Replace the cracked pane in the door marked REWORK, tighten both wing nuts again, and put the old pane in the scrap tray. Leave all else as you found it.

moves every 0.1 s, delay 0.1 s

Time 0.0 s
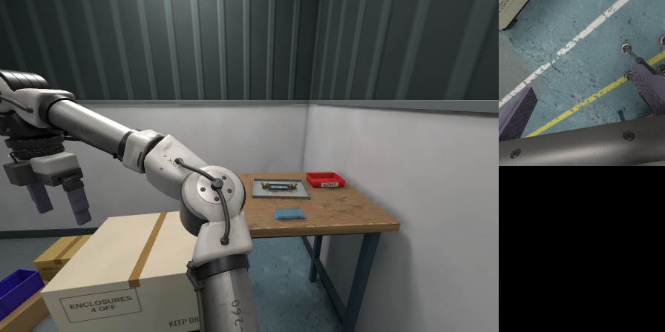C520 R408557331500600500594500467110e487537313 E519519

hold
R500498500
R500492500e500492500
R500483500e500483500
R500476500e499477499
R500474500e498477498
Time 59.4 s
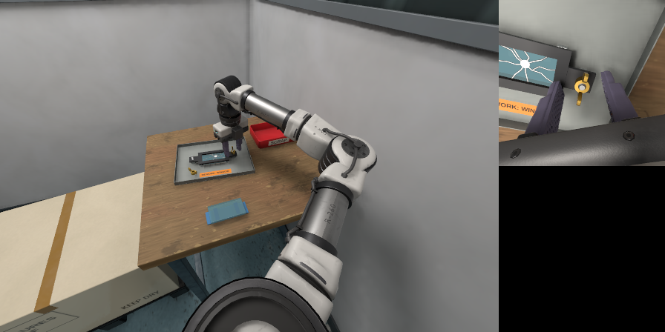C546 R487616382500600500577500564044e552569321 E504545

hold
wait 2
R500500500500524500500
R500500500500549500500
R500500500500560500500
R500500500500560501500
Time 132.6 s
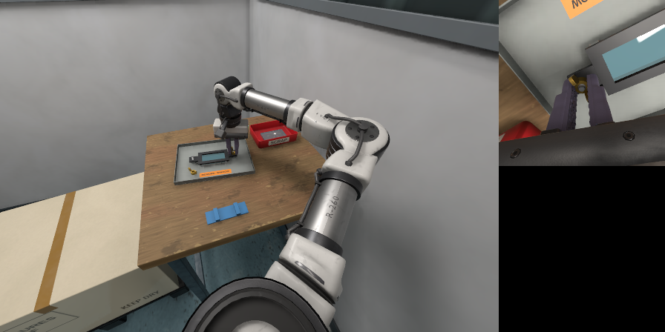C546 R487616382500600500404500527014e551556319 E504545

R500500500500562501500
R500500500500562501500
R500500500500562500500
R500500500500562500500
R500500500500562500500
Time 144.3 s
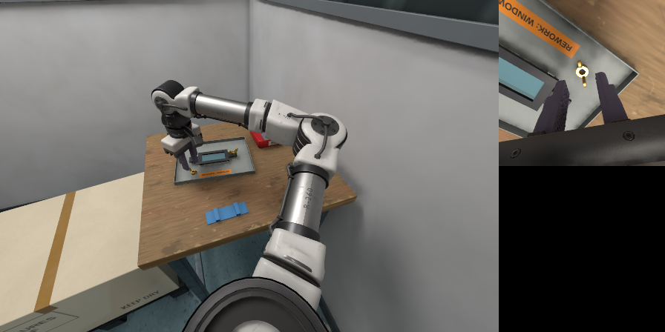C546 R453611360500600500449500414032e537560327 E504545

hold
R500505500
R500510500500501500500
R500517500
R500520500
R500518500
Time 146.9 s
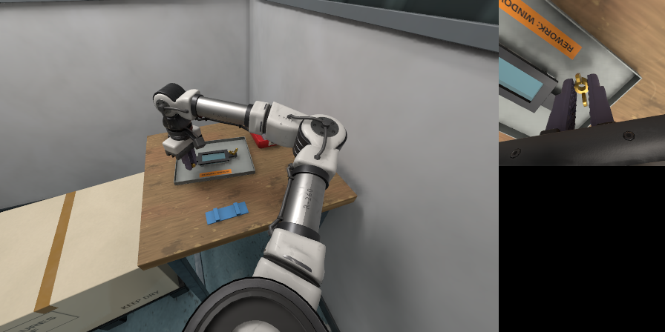C546 R453611362500600500461500408015e536560328 E504545

R497499515500454499500
R497500516500449500500
R497500517500447500500
R497500517500447500500
R497500516500450500500
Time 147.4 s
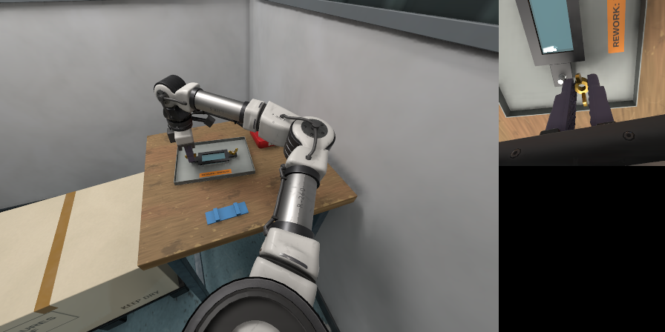C546 R452611370500600500548500412015e531564330 E504545

R498500514501454500500
R498501510501467500500
R499503506500480500500
R500502503500491500500
R500501501
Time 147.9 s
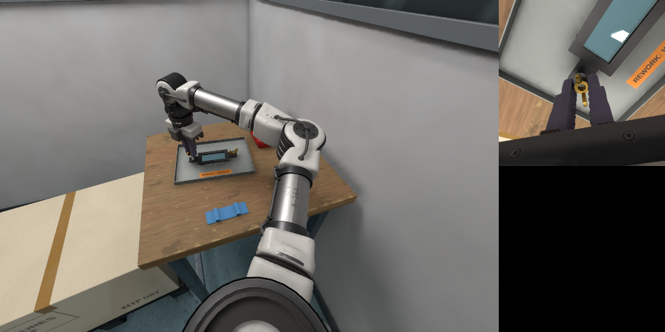C546 R451612375500600500585500448015e529565331 E504545

hold
hold
R499502499
R499504498
R499506498
R500508499
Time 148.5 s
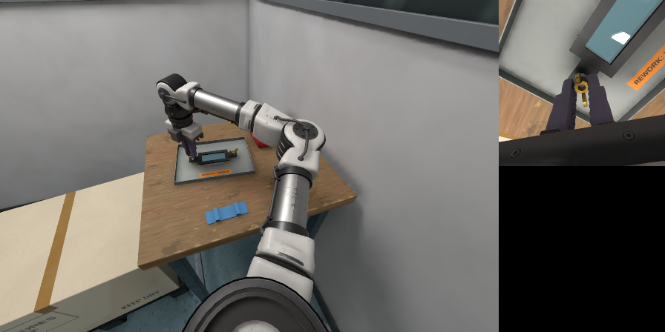C546 R451613374500600500585500448015e529566331 E504545

R500508500e500507501
R501509500e500507501
R501510500e500506501
hold
hold
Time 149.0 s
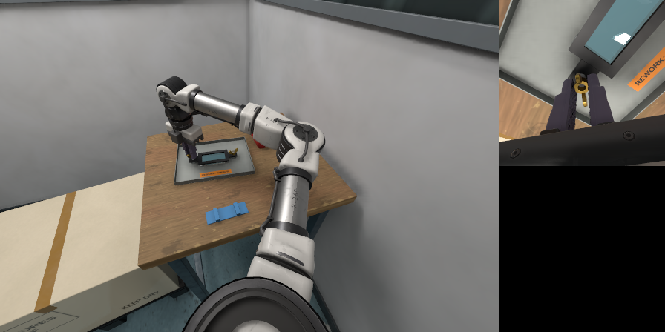C545 R450614374499600501585501448015e529567332 E504545

hold
R500506500
R501502500
R501498500
R501494500
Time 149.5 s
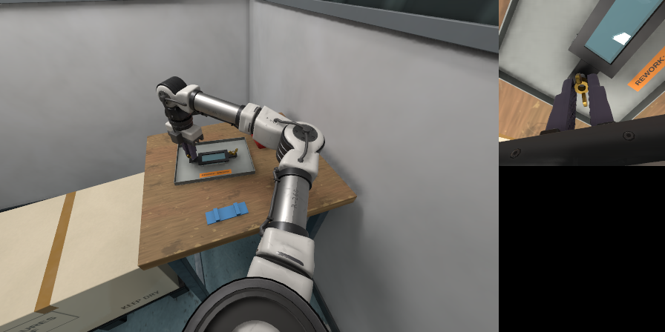C546 R451613374500600500585501448015e529567331 E504545

R500494500
hold
hold
hold
R500501501
R500503502
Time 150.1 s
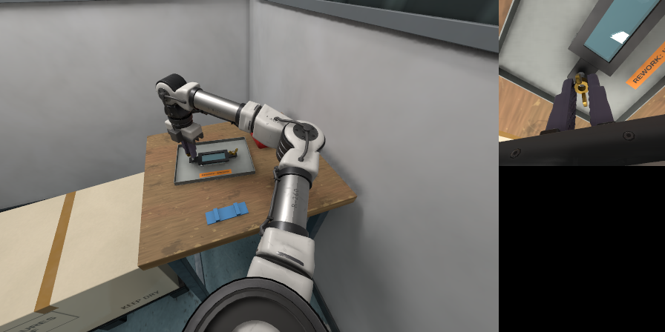C546 R451612374500600500585500448015e529566331 E504545

hold
hold
hold
R500500499
hold
hold
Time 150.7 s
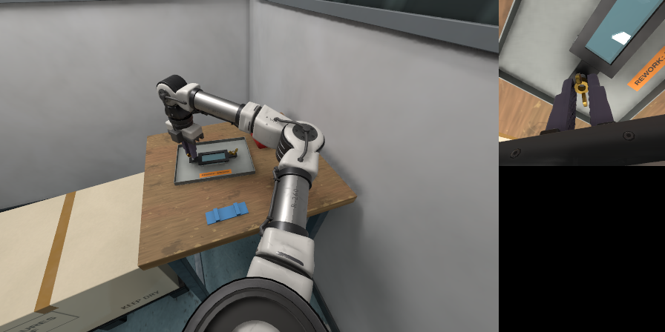C546 R451613374500600500585500448015e529567331 E504545

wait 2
R500501500
hold
R500502500
R500502500
R500503500
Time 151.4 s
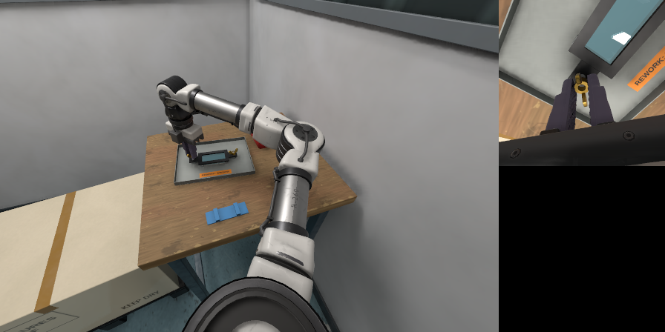C546 R451614374500600500585500448015e529567331 E504545

R500503500
hold
hold
hold
R500503500
R500506500
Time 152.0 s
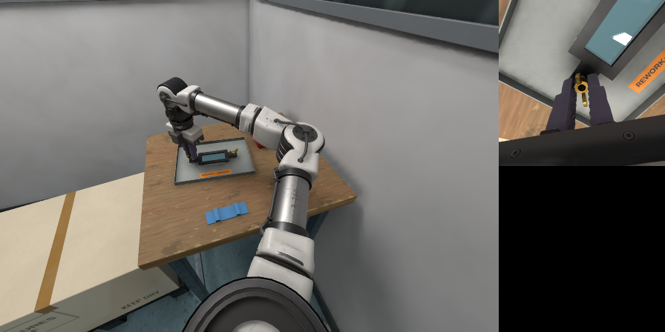C546 R451615374500600500585500448015e529568331 E504545

hold
hold
hold
R500501500500524500500
R500501500500548500500
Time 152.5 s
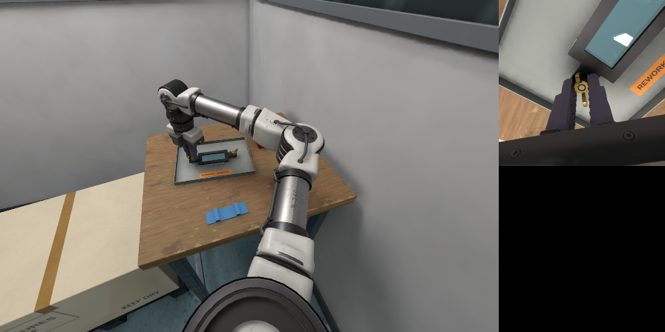C546 R451616374500600500578500438015e529568331 E504545

R500501500500559500500
R500501500500560500500
R500501500500560501500
R500501500500560501500
R500501500500560501500e500499500
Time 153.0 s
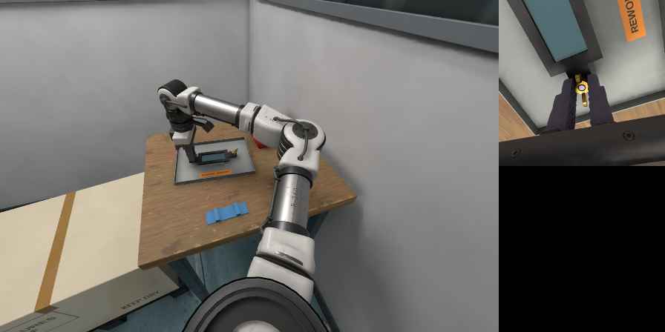C546 R451616374500600500482500402015e529565331 E504545

R500501499500560500500
R500501499500560501500
R500501499500560501500
R500501499500560501500
R500501499499560500500
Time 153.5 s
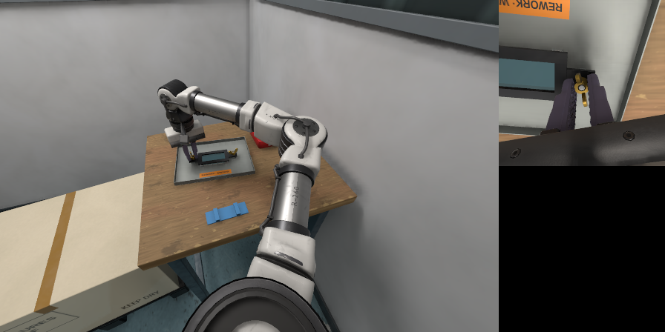C546 R451616374500600501405500470015e530562330 E504545

R500501499499560501500
R500501499499559501500
R500501499500559501500
R500501499500560500500e499494499
R499501499499560501500
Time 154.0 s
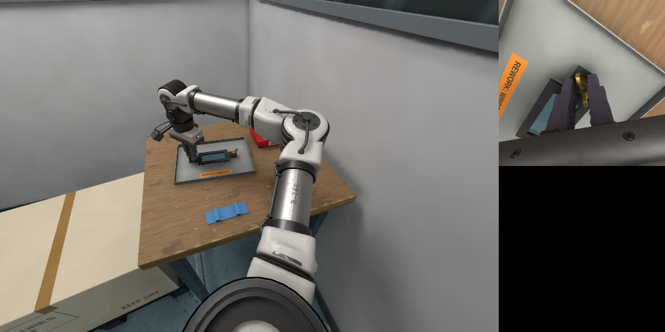C546 R451616374500600501429500570015e529558330 E504545

R499501499499560501500
R500501500500560501500
R500501500500556500529
R500501500500536500500
hold
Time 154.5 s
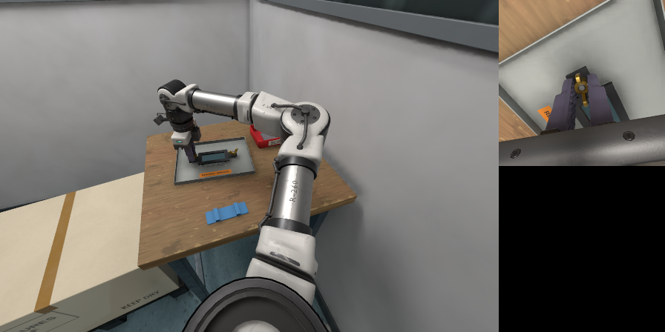C546 R451616374500600500516500599015e528554329 E504545

R499501500500502501500
hold
R500499500500500500500
hold
hold
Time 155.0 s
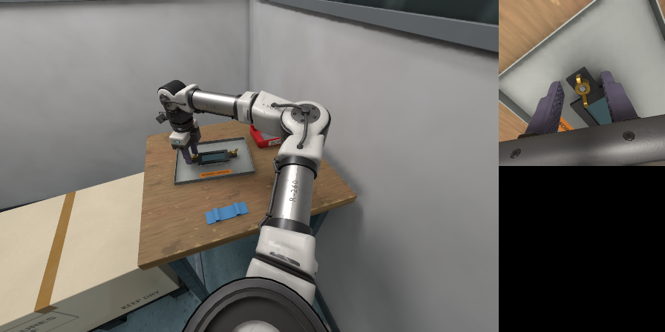C546 R451616374500600500518500598044e528554329 E504545

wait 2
R501500500500478500500
R501499500500456500500
R500499500500447500500e503512502
R500500500500446499500
R500501500500446499500
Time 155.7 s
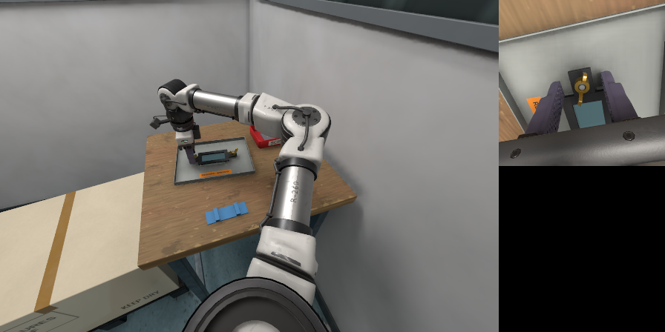C546 R451616374500600500460500592044e529558330 E504545

R500500500500446500500
R500500500500446500500
R500500501500446500500
R500500500500446500500
R500500500500446500500
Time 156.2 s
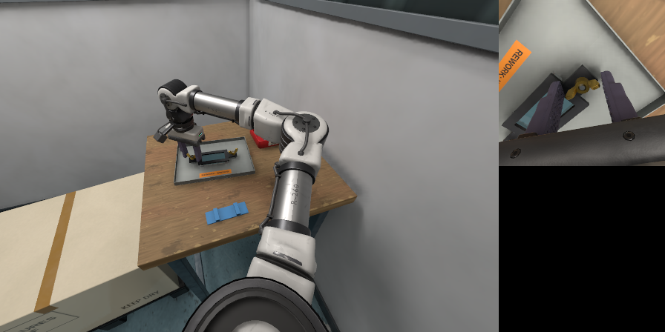C546 R451616374500600500402500517044e529561330 E504545

R500500500501446500500
R500500500501446500500
R500500500500446499500
R500500500500450499460
R500501500500468500460
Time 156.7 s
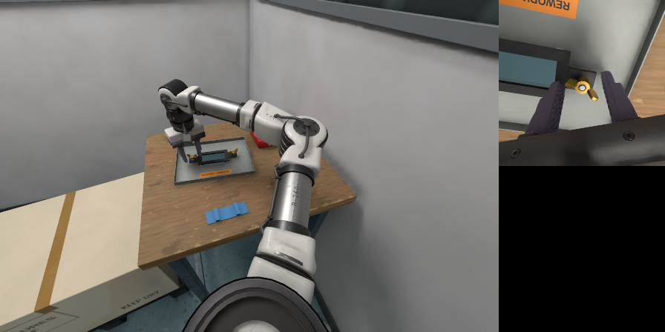C546 R451616374500600500430500428044e529564331 E504545

R500500500500487500460
R500500500
hold
R500500500500501500468
hold
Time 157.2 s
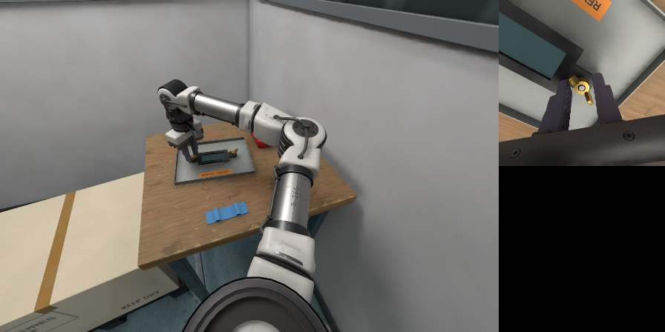C546 R451616374500600500446500416015e529564331 E504545

hold
R500500500500503500500
R500500500500522500500e501503500
R500500500500542500500
R500500500500553501500
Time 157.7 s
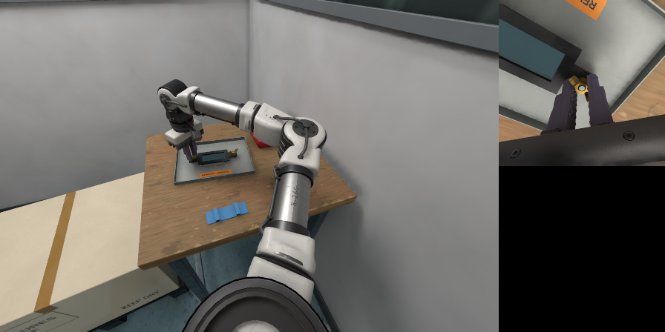C546 R451616374500600500429500429014e529564331 E504545

R500500500500555501500
R500500500500555500500
R500500500500554500500
R500500500500554501500
R500500500500555501500
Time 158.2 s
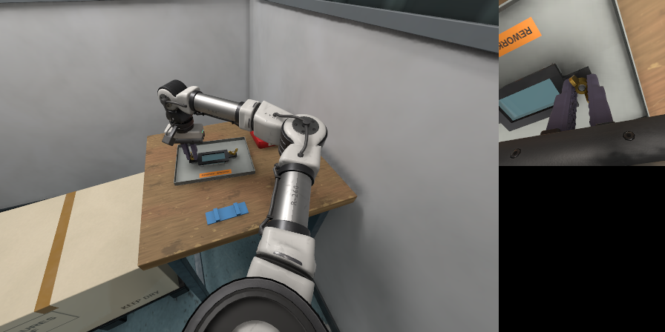C546 R451616374500600500402500520014e529561330 E504545

R500500500500555501500
R500500500500555500500
R500500500500555500500
R501500500500555501500
R501500500500554501500
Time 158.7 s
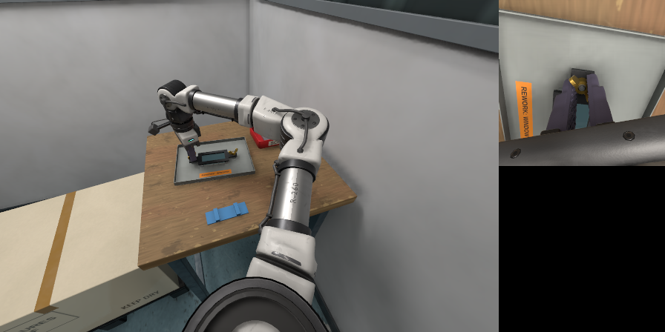C546 R451616374500600500463500593014e529557329 E504545

R501500500500551500530e499495499
R500500500500533500500
R500500500500513500500
hold
hold
